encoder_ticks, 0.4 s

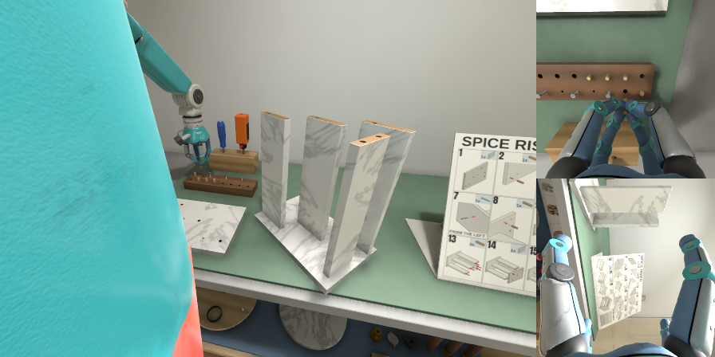R joints -13 22 -28 111 -76 25 133, 351 -80 167, 59 81 -1, 57 -41 71, 126, tips 0 -86 115, 86 0 115, 0 86 115, -86 0 115. L joints 28 92 -80 61 126 -47 -36, 249 748 99, 0 1 -100, -100 -3 0, 3, tips 0 8 123, 8 0 123, 0 -8 123, -8 0 123. Torso joints 620. Base. Head 59 30. Camera 122 78 399, 45 74 -50, 86 -52 0
1898,2294,1730,3306,1187,2332,3562,126,0,-86,115,86,0,115,0,86,115,-86,0,115,2369,3090,1135,2743,3477,1510,1643,3,0,8,123,8,0,123,0,-8,123,-8,0,123,620,0,0,2048,2719,2388

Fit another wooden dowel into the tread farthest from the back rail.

1898,2294,1730,3306,1187,2332,3562,126,0,-86,115,86,0,115,0,87,114,-86,0,115,2390,3093,1131,2748,3463,1496,1702,0,0,-5,115,-9,0,112,0,10,111,11,0,111,620,0,0,2048,2718,2389
